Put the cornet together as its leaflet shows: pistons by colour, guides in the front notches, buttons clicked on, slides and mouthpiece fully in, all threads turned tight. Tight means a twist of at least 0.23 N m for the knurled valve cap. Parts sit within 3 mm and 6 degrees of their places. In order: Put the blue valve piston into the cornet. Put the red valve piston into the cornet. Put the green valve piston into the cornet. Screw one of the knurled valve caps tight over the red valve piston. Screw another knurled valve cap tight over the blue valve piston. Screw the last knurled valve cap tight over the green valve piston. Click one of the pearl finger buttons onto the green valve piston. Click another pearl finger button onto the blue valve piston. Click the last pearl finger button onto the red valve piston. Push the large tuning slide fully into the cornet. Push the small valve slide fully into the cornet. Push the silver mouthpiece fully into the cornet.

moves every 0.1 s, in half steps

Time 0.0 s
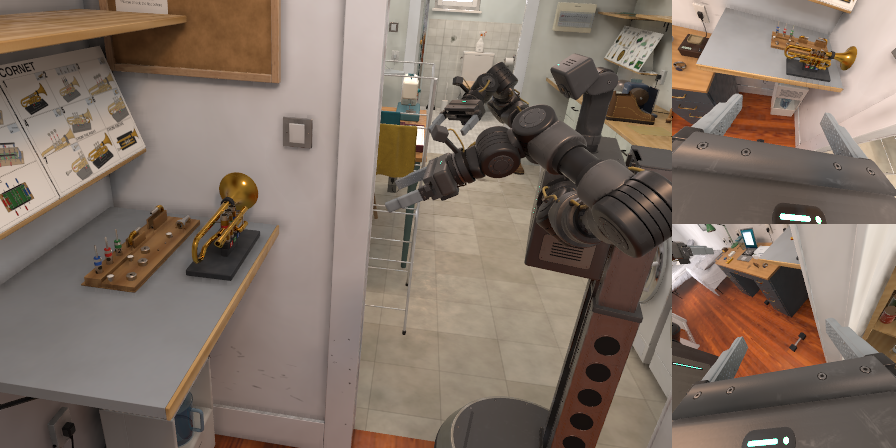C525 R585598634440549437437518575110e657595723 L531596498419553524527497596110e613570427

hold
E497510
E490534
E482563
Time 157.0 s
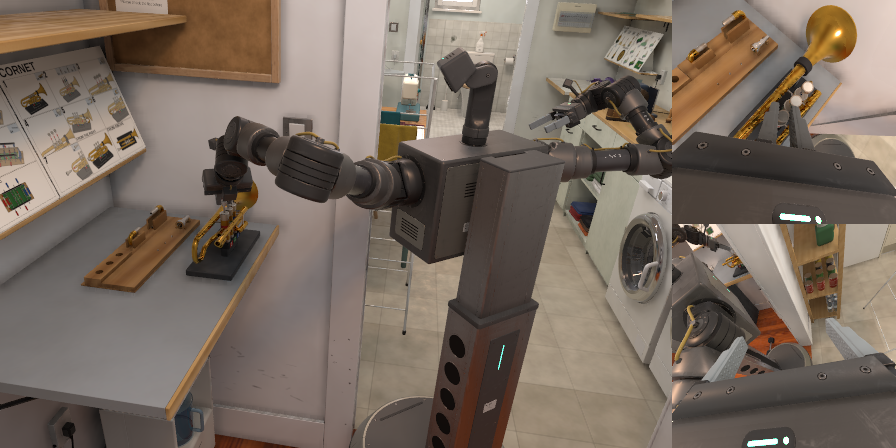C525 R663598657414549489498518598110e738602608 L432629560476576561593501536016e489573469

L498526502
L498530502
hold
hold
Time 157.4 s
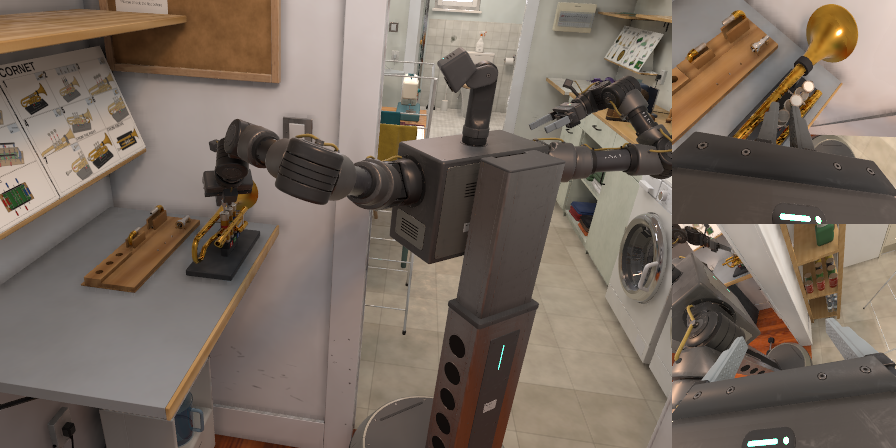C525 R663598657413549489498518598110e738602608 L432630560475575561593502536016e489574469

hold
L498512498
L500504498496502496500
L500500498496516496500
L502496498498530498500
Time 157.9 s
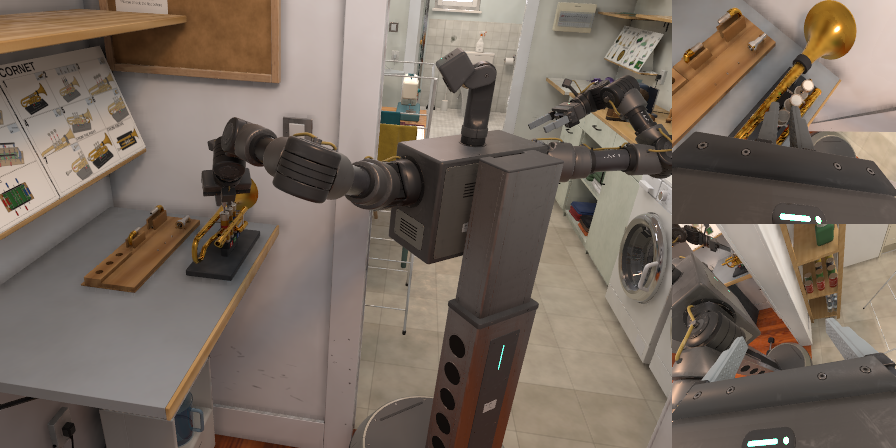C525 R662598658414549489498519598110e738602608 L432630560480577561595501530016e489573469

L502494498500540498500
L502492498500540500500
L502496498500526500500
L500496498
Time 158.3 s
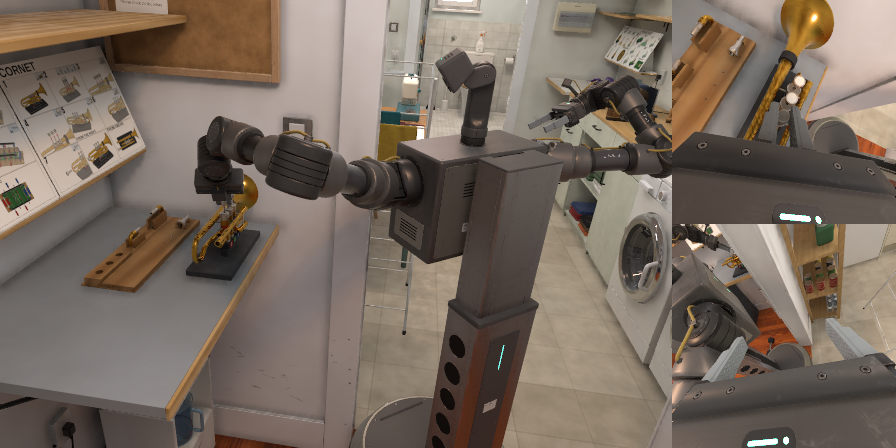C525 R662598658414549489498519598110e738602608 L433630560494576564600500509016e485573471

hold
hold
hold
hold
L498500496498492500500
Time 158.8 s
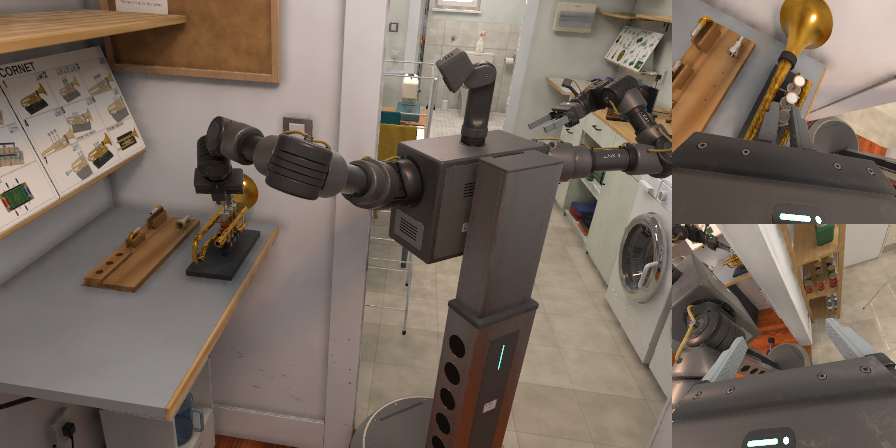C525 R662598658414549489498519598110e738602608 L433630560494576564600500509016e485573471

L498504496498482500500
L498504496500476500500
L500504498500476502500
L500502498500484500500
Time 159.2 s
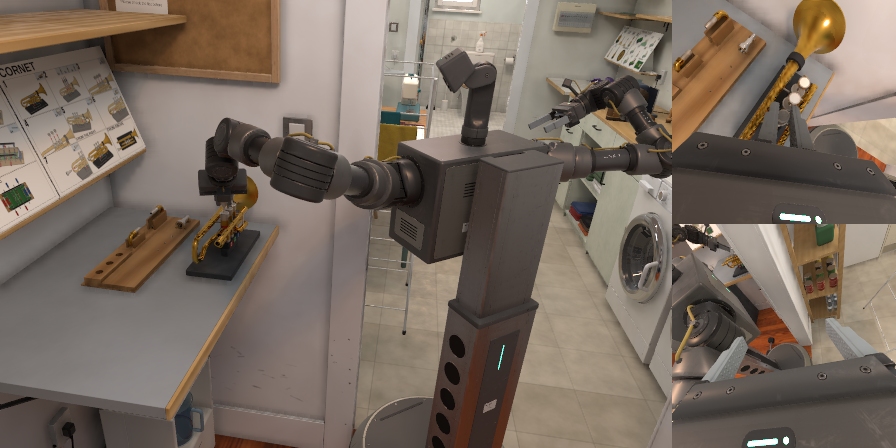C525 R662598657414549489498518598110e738602608 L432630560485576563597500523016e487574470

L500502498498492500510
L500502498500498500507
hold
L500500500
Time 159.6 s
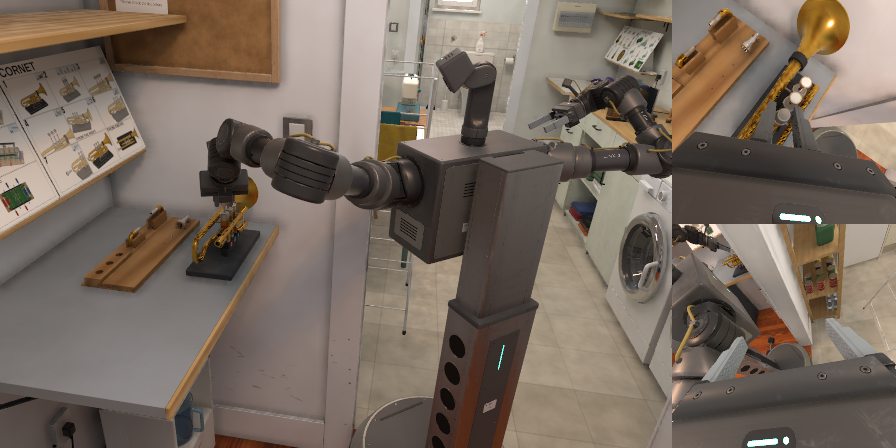C525 R662598657414549489498518598110e738602608 L432631560483576563597500525023e488574469

hold
hold
hold
hold
hold
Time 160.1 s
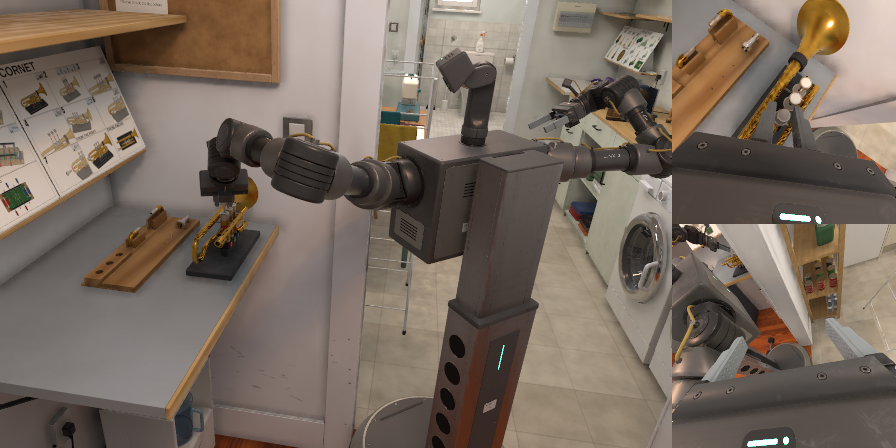C525 R662598658414549489498519598110e738602608 L432630560483576562597500525023e488574469

L494480502499488488500
L487464511498472474524
L462468533499448456500
L437488554500432446500e412486568
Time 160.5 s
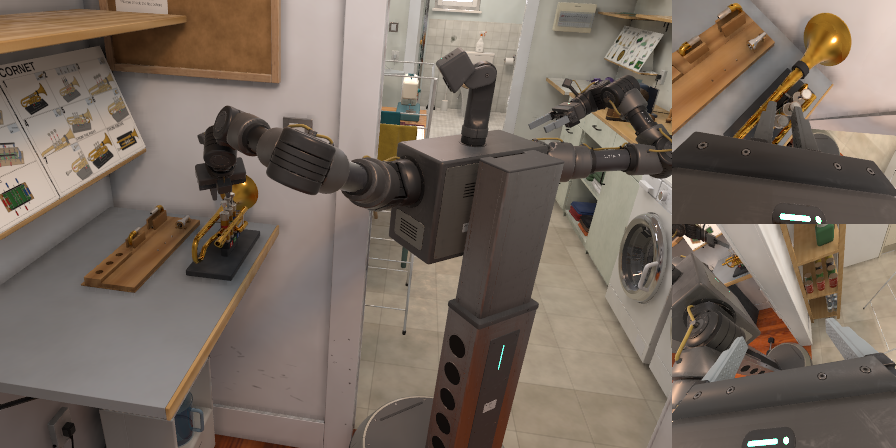C525 R663598657414549489498518598110e738602608 L429625562485579559590487541023e484570474

L418508570500422440500
L411520572498418438500
L413526572498414440500
L416528570496414444500
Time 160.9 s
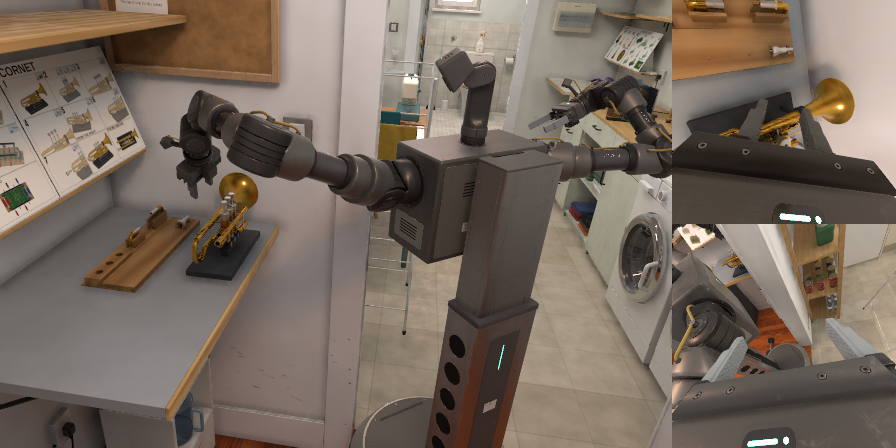C525 R662598657414549489498518598110e738601607 L413628575489585551546459579047e464570492

L424526565497418450500
L428526561497422454500
L426528561495420456500e456480615
L424532561495418458500e465470631
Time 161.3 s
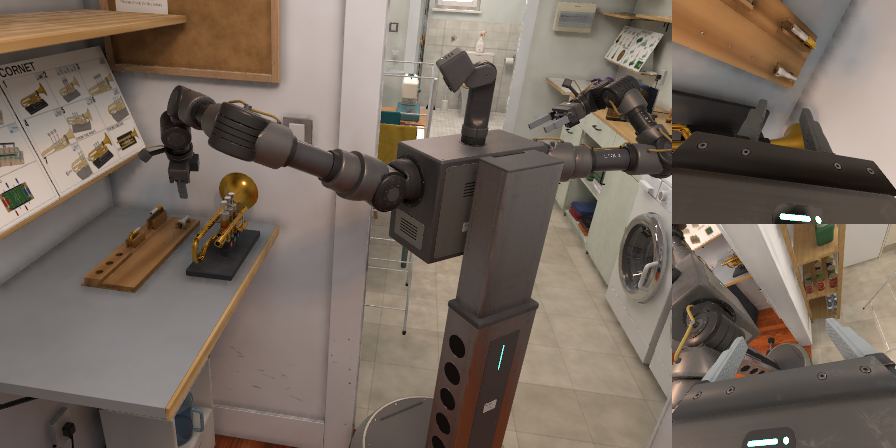C525 R662598657414549489498518598110e738601607 L399634587492590543485456588047e451569513

L420534565493414458500
L420536569491412460500
L422542567491408460500
L428546563490406463500
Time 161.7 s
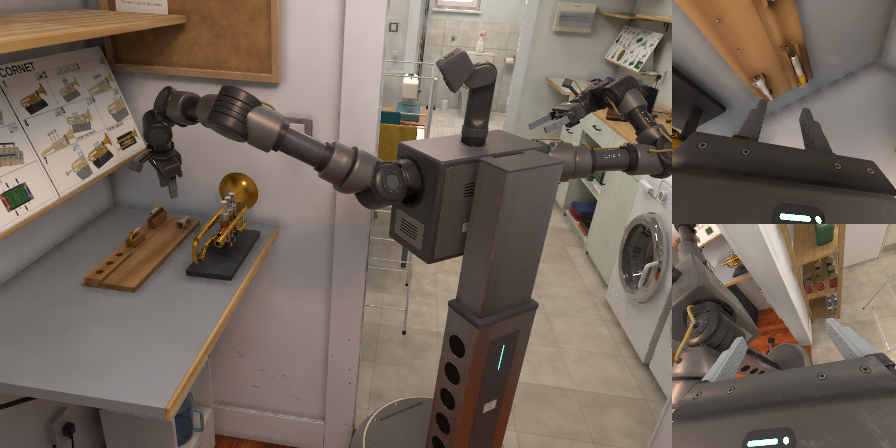C525 R663598658414549489498518598110e738602607 L384641599495594534428473564047e445569542

L443548548492412466500
L464546534492424472500
L481536517495448482500
L494518506497474492500
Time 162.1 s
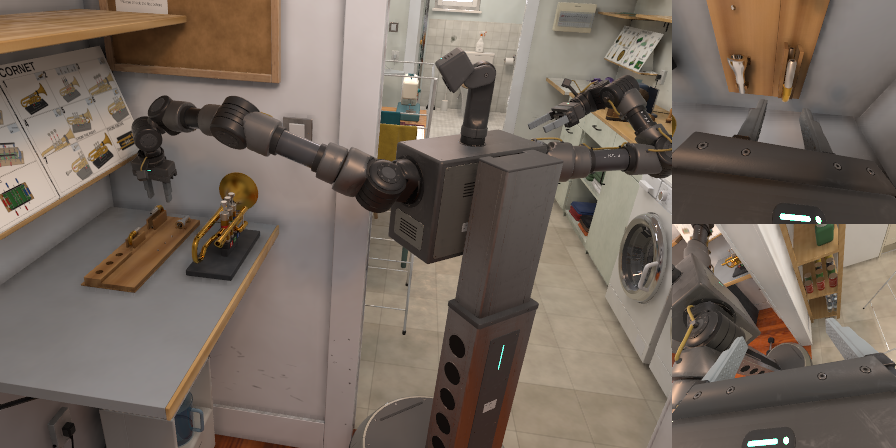C525 R662598658414549489498519598110e738602608 L376650606498596527402492520047e442580564

hold
L500500500
hold
hold
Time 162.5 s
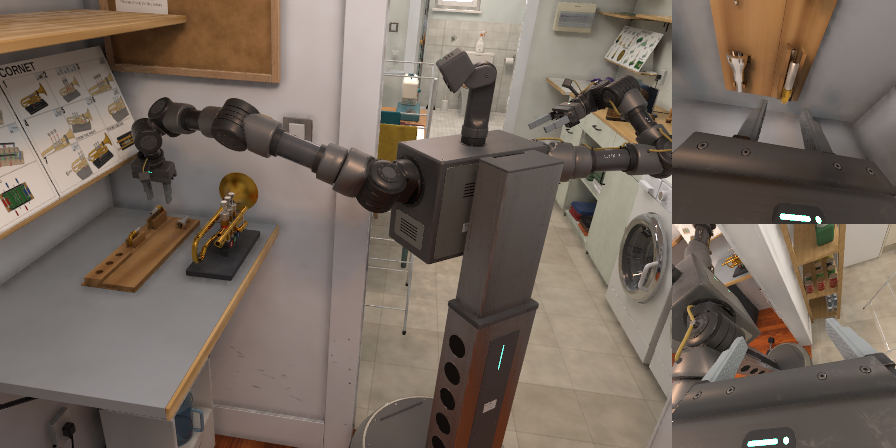C525 R663598657414549489498518598110e738602608 L376651606498596527402493517047e442581565

hold
hold
hold
L502512500498498500494
L502526500
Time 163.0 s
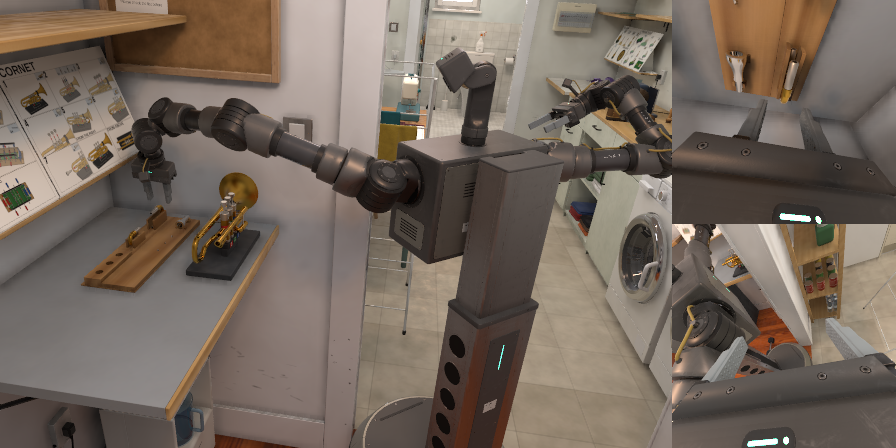C525 R662598657414549489498518598110e738602608 L376651606498596527402493517047e441581565

L500532500
L498528500
L500522498
L502516498
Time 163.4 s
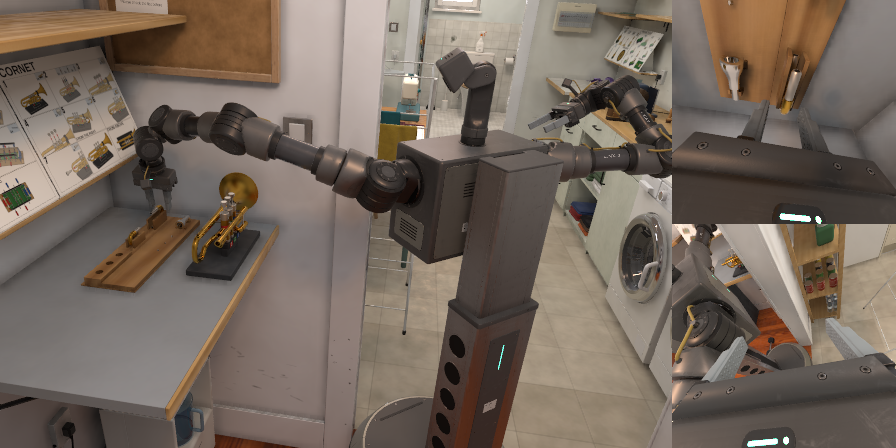C525 R662598657414549489498518598110e738602608 L376657606498597526402493516041e441583564

hold
L500502502
hold
L500500500500500500460
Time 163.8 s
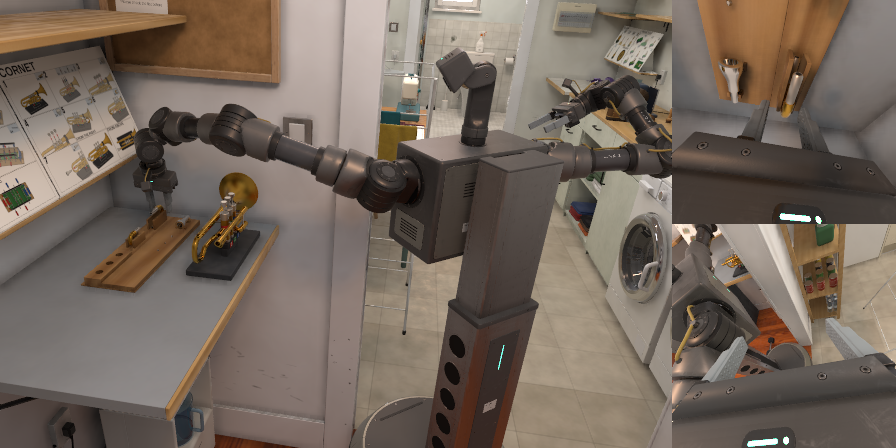C525 R662598657414549489498518598110e738602608 L376658606498596526402493516041e440584563

hold
hold
hold
hold
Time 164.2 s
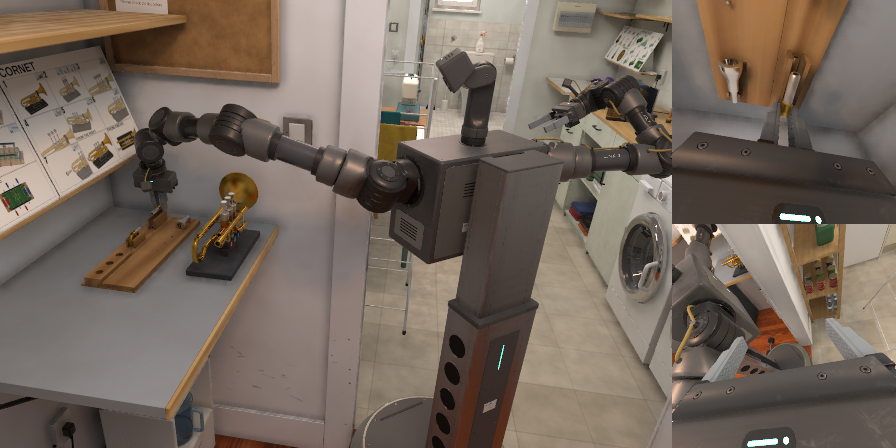C525 R662598657414549489498518598110e738602608 L376658606498596526402493516012e440584563

L500500500
hold
hold
L502466500
L508430499
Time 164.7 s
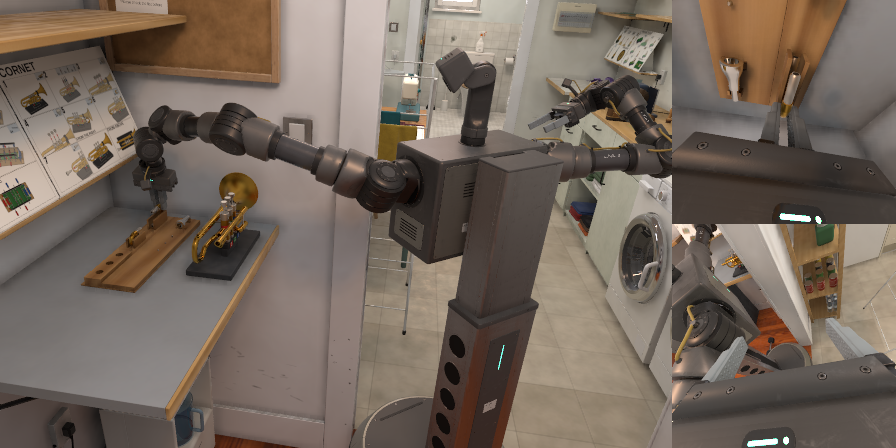C525 R662598658414549489498519598110e738602608 L376655606498596526402493516012e441583563

L524398498
L544396493500500498500
L569404489
L591424486498500496500
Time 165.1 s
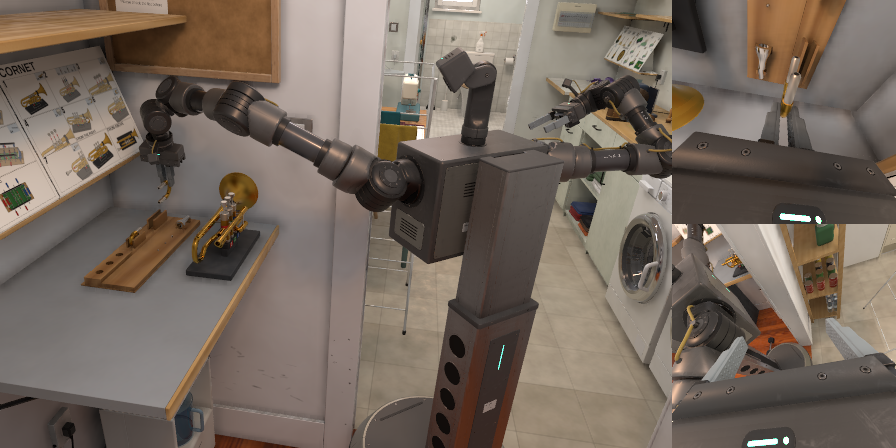C525 R663598658414549489498519598110e738602608 L385636605498596526401494516012e445570558

L607444483498500496500
L613458480
L619468480500500496500
L621476482e522476410
